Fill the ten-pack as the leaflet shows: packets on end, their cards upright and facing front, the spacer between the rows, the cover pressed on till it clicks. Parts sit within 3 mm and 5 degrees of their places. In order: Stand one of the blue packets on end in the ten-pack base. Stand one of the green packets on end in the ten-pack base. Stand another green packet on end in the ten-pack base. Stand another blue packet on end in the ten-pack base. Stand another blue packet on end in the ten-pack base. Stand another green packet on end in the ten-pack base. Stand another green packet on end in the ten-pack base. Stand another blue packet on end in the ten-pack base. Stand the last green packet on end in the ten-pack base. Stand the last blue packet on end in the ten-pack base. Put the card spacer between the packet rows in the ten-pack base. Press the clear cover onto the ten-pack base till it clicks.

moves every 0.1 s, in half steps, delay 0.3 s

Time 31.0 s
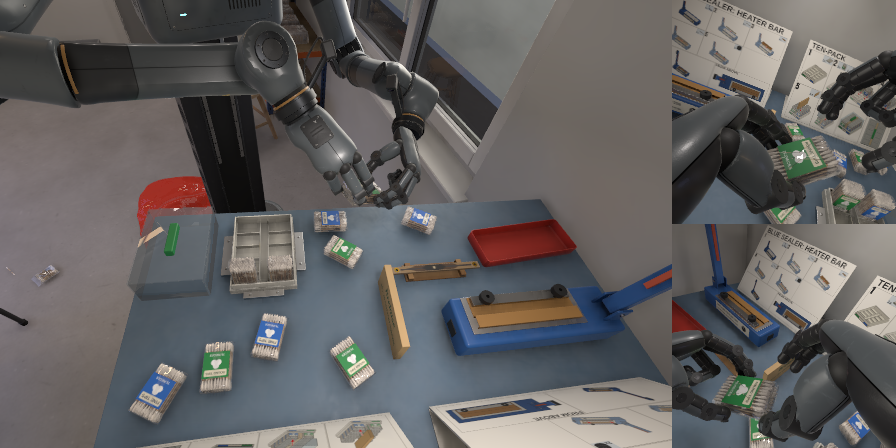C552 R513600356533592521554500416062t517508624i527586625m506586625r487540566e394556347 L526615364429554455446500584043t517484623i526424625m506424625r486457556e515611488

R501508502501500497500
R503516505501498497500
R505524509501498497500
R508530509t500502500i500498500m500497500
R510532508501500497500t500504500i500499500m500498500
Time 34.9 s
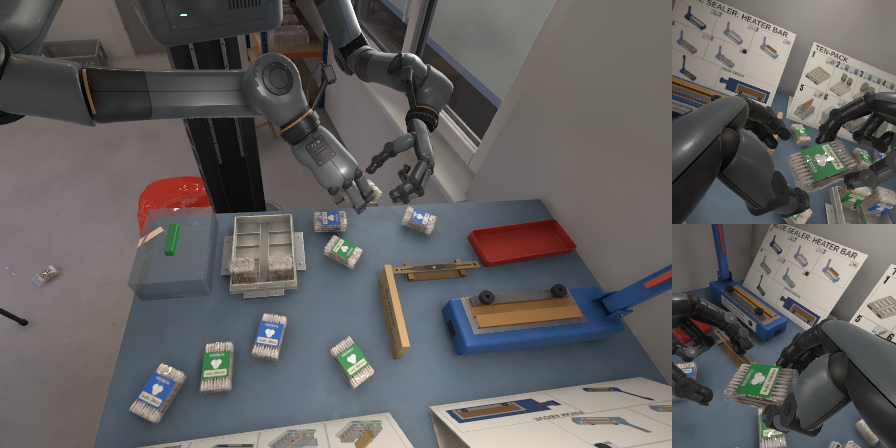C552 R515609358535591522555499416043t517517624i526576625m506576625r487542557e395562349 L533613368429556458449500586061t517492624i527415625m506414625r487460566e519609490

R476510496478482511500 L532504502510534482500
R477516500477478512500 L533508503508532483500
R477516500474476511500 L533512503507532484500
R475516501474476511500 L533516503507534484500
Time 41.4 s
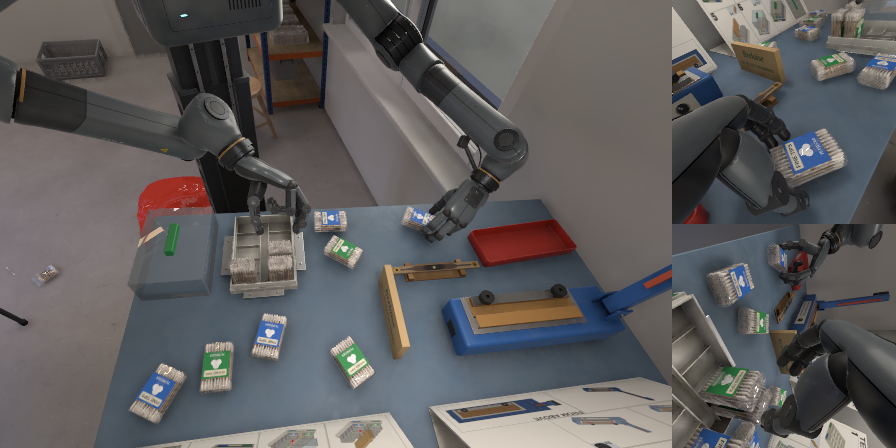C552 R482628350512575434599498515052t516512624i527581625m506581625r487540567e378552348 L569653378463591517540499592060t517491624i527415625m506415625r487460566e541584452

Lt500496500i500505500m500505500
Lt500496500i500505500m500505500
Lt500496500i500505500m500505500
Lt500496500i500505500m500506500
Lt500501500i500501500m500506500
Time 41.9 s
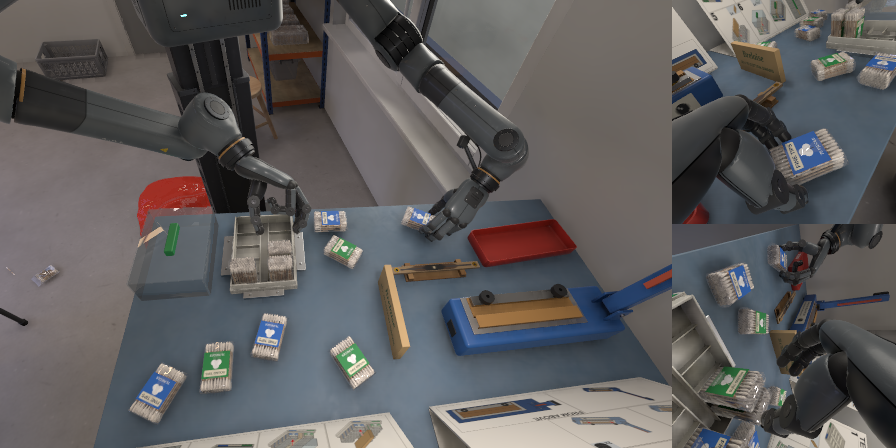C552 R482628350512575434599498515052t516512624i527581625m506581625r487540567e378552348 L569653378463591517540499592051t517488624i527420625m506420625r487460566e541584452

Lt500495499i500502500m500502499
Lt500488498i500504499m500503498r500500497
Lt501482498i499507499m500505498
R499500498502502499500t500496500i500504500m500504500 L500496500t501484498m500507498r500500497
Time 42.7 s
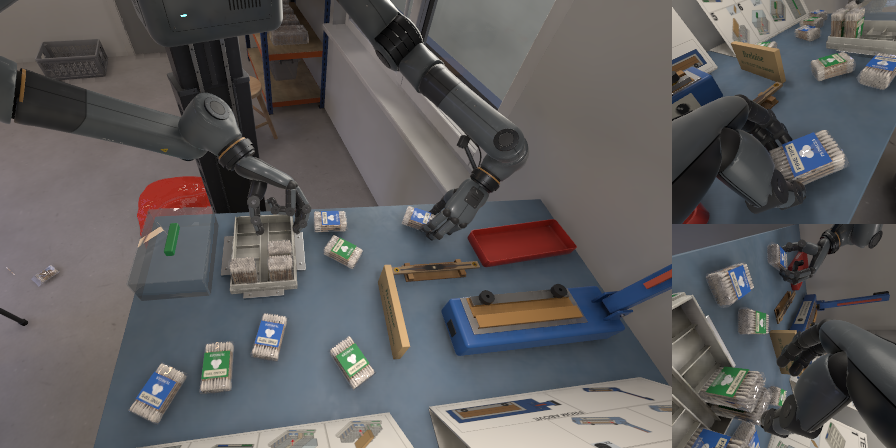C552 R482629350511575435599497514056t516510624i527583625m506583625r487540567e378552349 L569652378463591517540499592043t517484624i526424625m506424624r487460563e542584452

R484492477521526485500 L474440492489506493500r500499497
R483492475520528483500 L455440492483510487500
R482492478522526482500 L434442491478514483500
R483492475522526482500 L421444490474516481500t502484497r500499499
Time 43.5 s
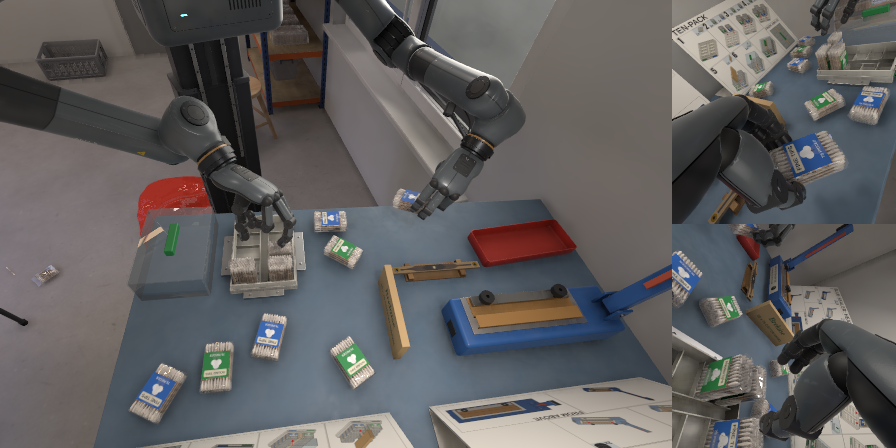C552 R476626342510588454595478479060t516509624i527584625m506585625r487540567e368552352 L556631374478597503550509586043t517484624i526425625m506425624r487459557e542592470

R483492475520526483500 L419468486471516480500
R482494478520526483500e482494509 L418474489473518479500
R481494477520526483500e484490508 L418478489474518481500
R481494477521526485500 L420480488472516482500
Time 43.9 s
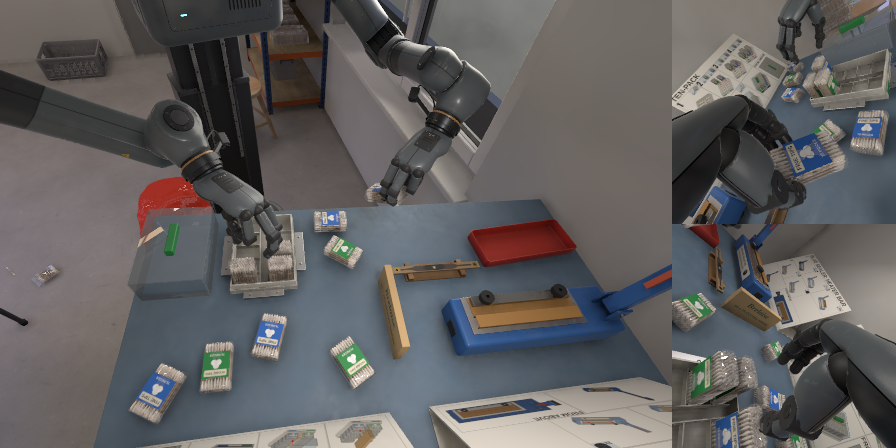C552 R473625337513594467585472456060t516509624i527584625m506585625r487540567e362552354 L538622370492598484563517576043t517484623i526425625m506425624r487458557e538596478

R481494477523526484500 L420482488471516480500
R484492477522526482500 L420484488473518479500
R481494477520528483500 L420484488473518479500
R481494477520528483500 L420486488472516482500
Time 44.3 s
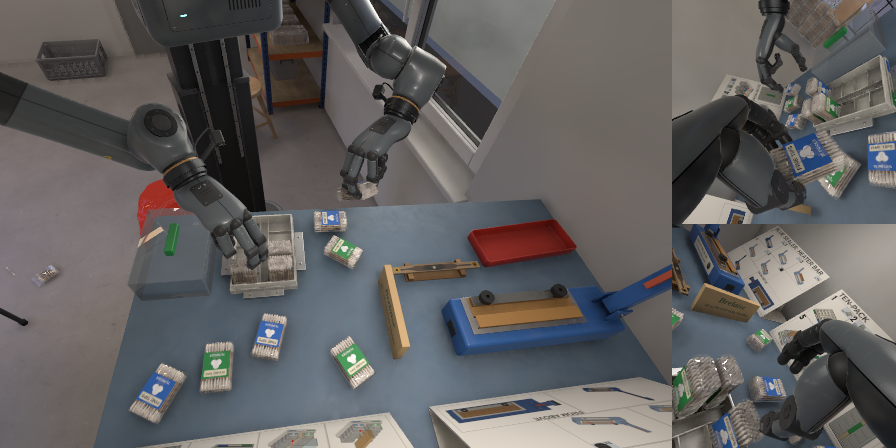C552 R469624333520596479571471435060t516509624i527584625m506585625r487540567e358550356 L521616367504593464575521563043t517484623i526425625m506425624r487458557e534600481

R481494477521526485500 L420490488472516482500
R482494478523526484500 L419496486473518479500
R482496478522526482500 L422502487473518479500
R481494477520526483500 L422506487471516480500e464520499
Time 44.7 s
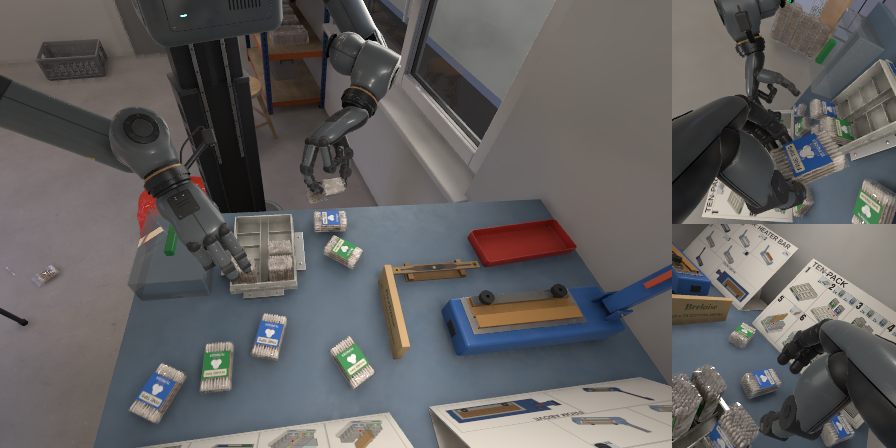C552 R465622327531595492549477416060t516509624i527584625m506585625r487540567e354549359 L501612363512581442587520546043t517484623i526425625m506425624r487458557e528605482

R481496477521526485500 L422512487471516480500e462520500
R481494477521526485500 L422516487473516479500e466516498
R483496480519524486500 L424520488473516479500e469516496
R486496485516520488500 L431528486475516482500e472514496
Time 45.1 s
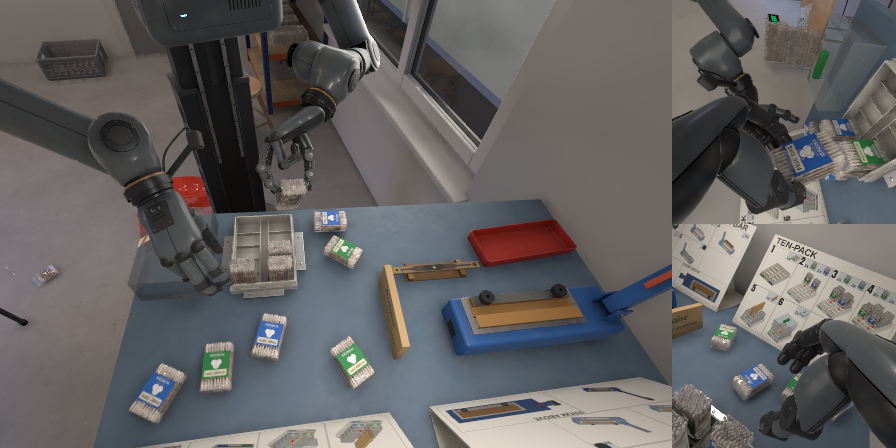C552 R461621323541591500531486406060t516509624i527584625m506585625r487540567e351548361 L486612360515567427594514533043t517484623i526425625m506425624r487458557e523608482

R491498489511514491500 L447540486479514485500
R496498493504508495500 L466550486487510490500
L484558486492504495500
R500500500500500500500 L497554488496502498500
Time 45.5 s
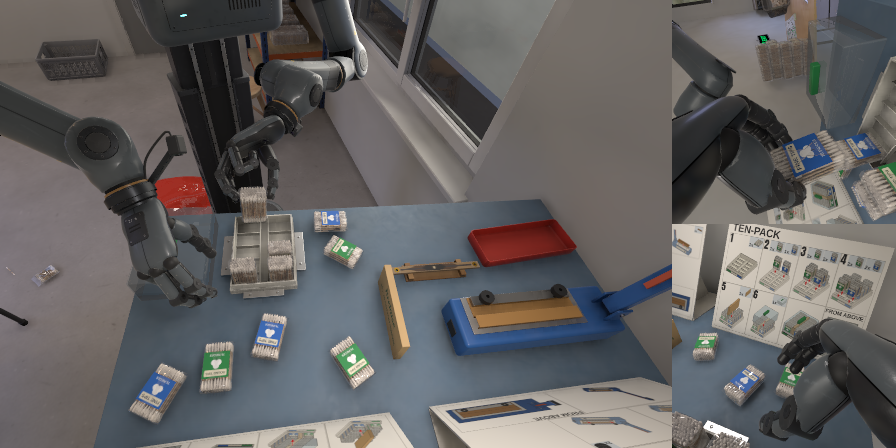C552 R458620319551586505513498401060t516509624i527584625m506585625r487540567e349547362 L469616356514548414598504519043t517484623i526425625m506425624r487458557e516611481

L505540492
L505524497
hold
hold
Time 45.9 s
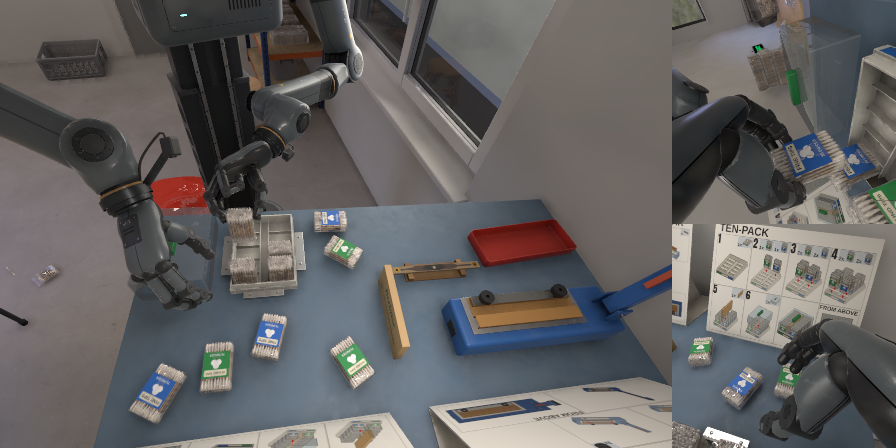C552 R458620318553585505509500400060t516509624i527584625m506585625r487540567e349546363 L464629353513541410599500514043t517484623i526425625m506425624r487458557e514612480

L500498500
hold
hold
L499510484502502499500
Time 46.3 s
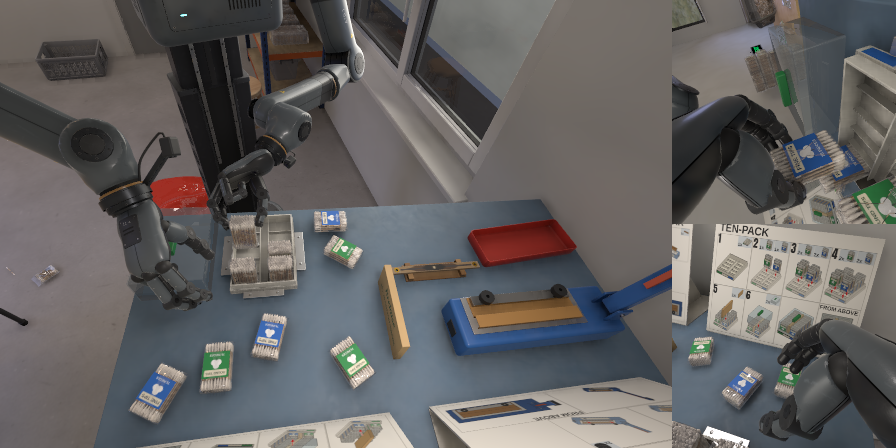C552 R457620318553585505510500400060t516509624i527584625m506585625r487540567e349546363 L464630352513541410599500514043t517484623i526425625m506425624r487458557e514612480

L500518469503502498500
L502518468503502498500
R500500500 L503516475503500498500
L502518487
L501522497
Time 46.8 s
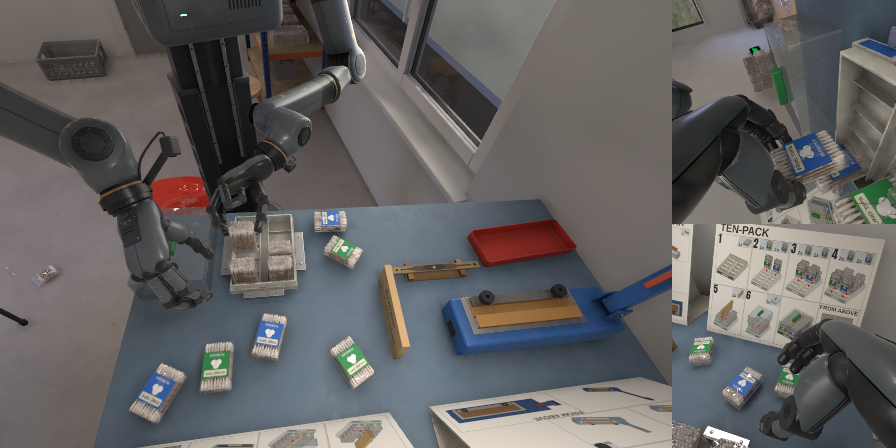C552 R458620318553585505510500400060t516509624i527584625m506585625r487540567e349546363 L465633348512542410599499513043t517484623i526425625m506425624r487458557e515611474

L498522501
L496520498
L496520498e492504498
L499518498e494502501
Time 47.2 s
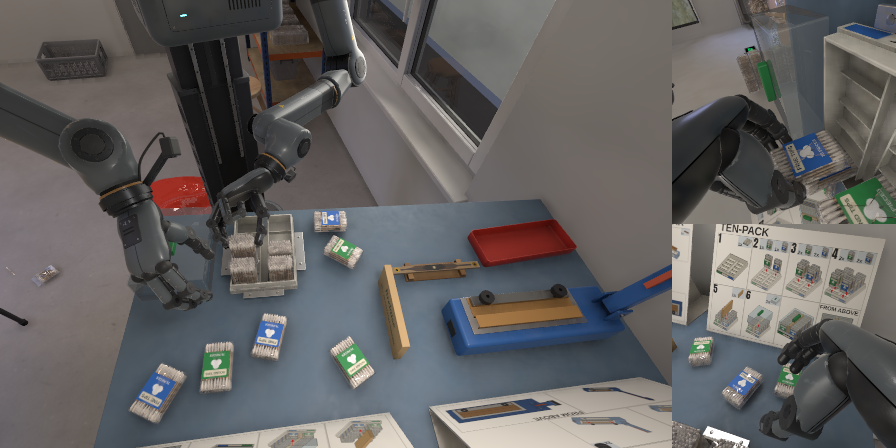C552 R457620318553585505510500400060t516509624i527584625m506585625r487540567e349546363 L465637345513543411599498513043t517484623i526425625m506425624r487458557e515611472

L500514500e498500501
L501510502
L501506502
hold
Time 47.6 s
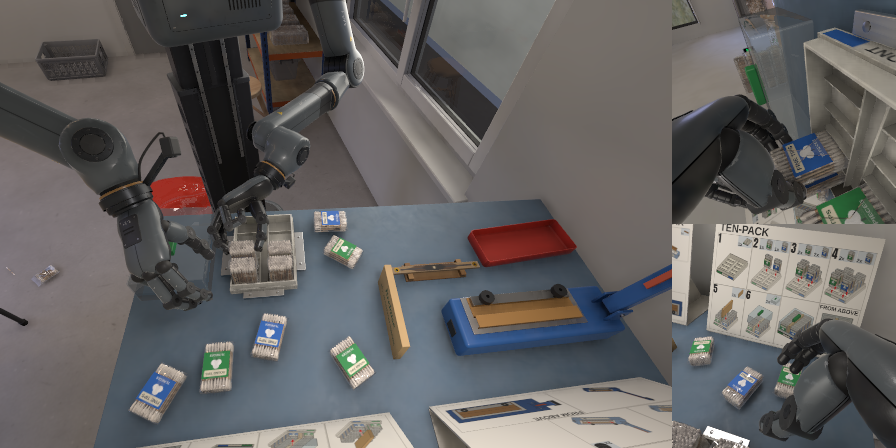C552 R457620318553585505510500400060t516509624i527584625m506585625r487540567e349546363 L464642345513543411599498513043t517484623i526425625m506425624r487458557e513612472

hold
L500500500
Lt501487499i499506499m500506499r500499499
Lt500496500i500502500m500502500r500499500
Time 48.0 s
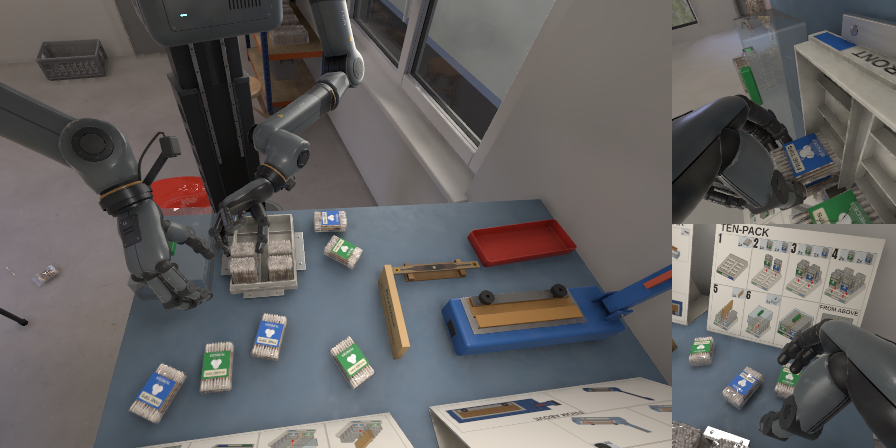C552 R457620318553585505510500400060t516509624i527584625m506585625r487540567e349546363 L465643345513543411599498513043t517484623i526425625m506425624r487458557e513612472

Lt500501500i500499500m500499500r500501500
Lt500501500i500499500m500499500r500501501
Lt500501500i500498500m500498500
Lt500502500i500498500m500498500
Lt500503500i500497500m500497500
Lt500502500i500497500m500497500r500500501
Lt500500499r500501504
Lt500499500r500502506
Lr500501506
L499494503r500500505
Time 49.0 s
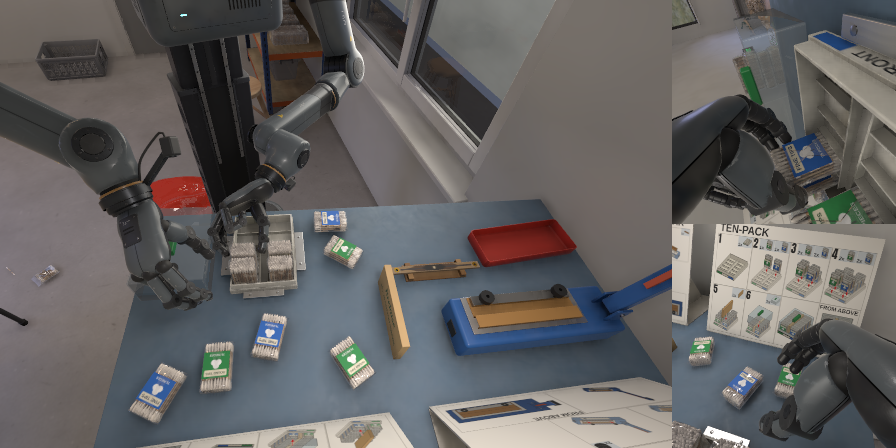C552 R457620318553585505510500400060t516509624i527584625m506585625r487540567e349546363 L465643345513543411599498513052t517489624i527420625m506420625r487458558e513612472

L500488504r500500503
L500478507
L501466509r500500501
L509456511e506498510
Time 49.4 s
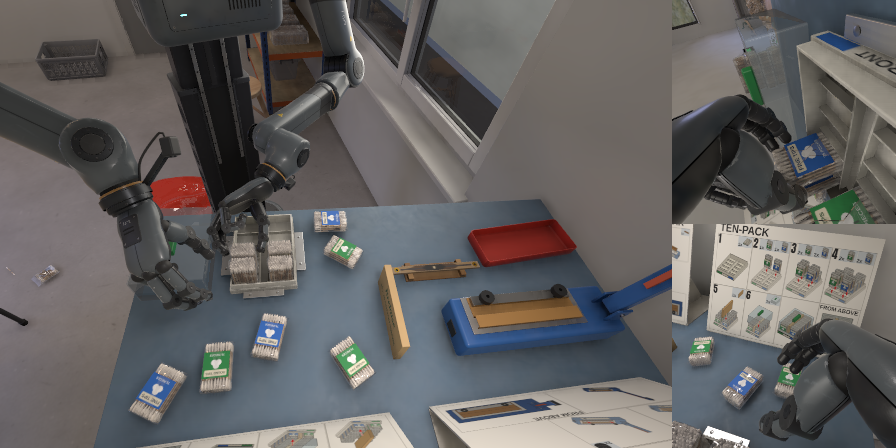C552 R457620318553585505510500400060t516509624i527584625m506585625r487540567e349546363 L464642346513543411599498513052t517488624i527419625m506419625r487460565e513612472

L520448514503498501500
L542446514507494500500
R502500503 L563448515509492499500
R510498513 L580456516509494499500
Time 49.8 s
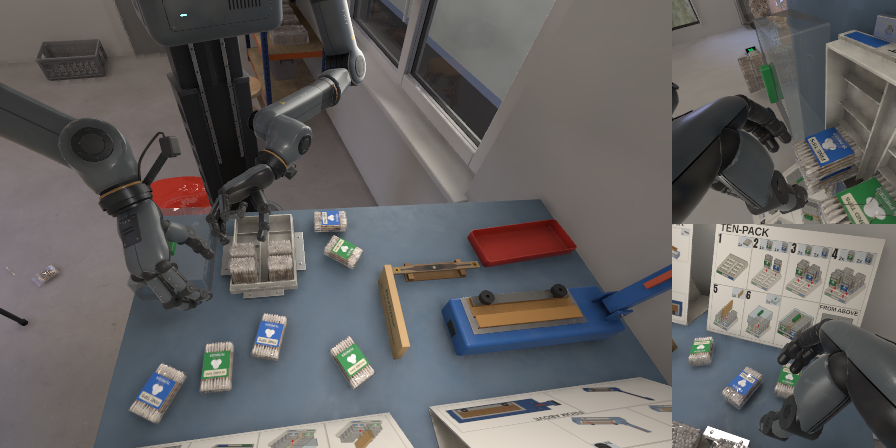C552 R457620318553585505510500400060t516509624i527584625m506585625r487540567e349546363 L467632348513544411599498514052t517488624i527419625m506419625r487460567e515611475

R520498525 L593462518509494499500e564464520
R534498545 L600470518507494500500e563458527
R546500563 L601478520e567448529
R554504577e532536480 L601484520e571438532
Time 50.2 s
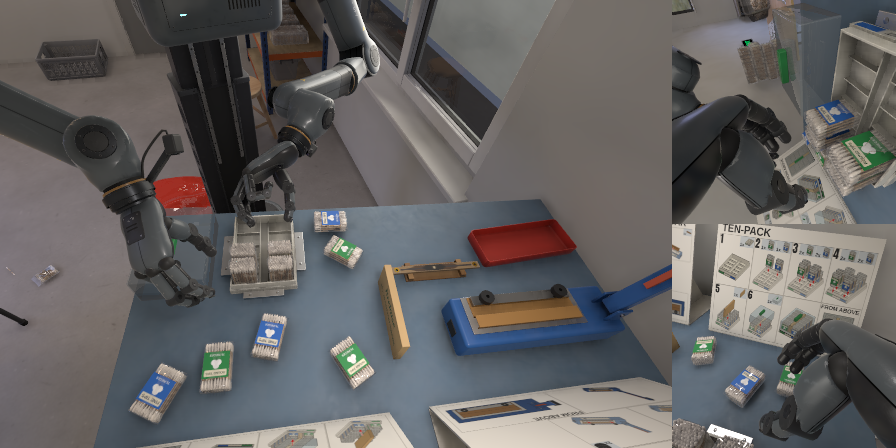C552 R460619321553585505510500400060t516509624i527584625m506585625r487540567e350547362 L484623352518550415598496519052t517488624i527419625m506419625r487460567e527605478

R561510584e543546478 L604490521500502500500e572426533
R563516583e551558480 L603496519497504502500e568414531
R561524584e559566485 L603504519494506501500e559410527
R560530585e565568491 L598510518491508501500e539430521
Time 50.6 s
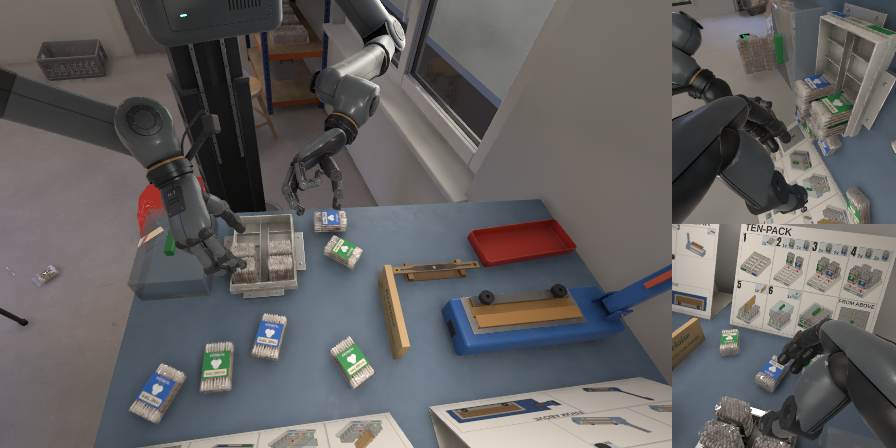C552 R471620337553585505509500400060t516509624i527584625m506585625r487540567e357555358 L506619356518551416598496519052t517488624i527419625m506419625r487460567e543591485

R558532584e571570497 L587512515490508499500
R556538580e572568503 L559508513493506500500
R555544579e575566511 L536508509496504500500
R551542572e569560516 L517504504
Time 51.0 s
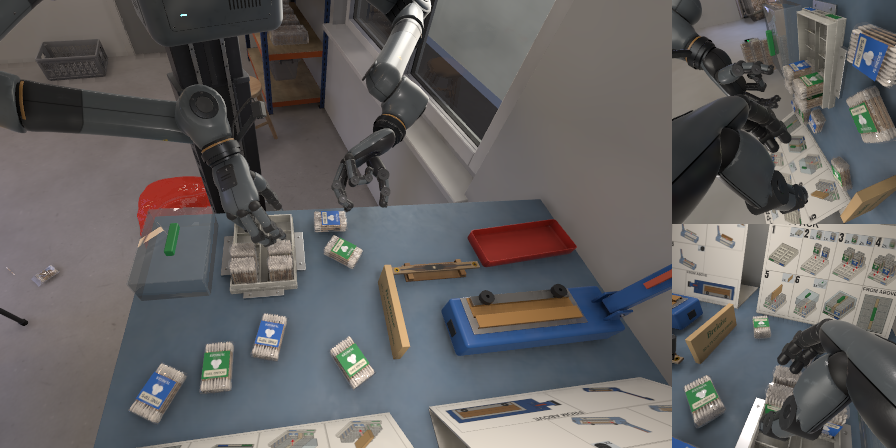C552 R483625353553585505509500400060t516508624i527584625m506585625r487540567e367567356 L526620360515546412599498515052t517488624i527419625m506419625r487460567e551578490

R543540563e559550520
R530532545
R519520528
R508510514
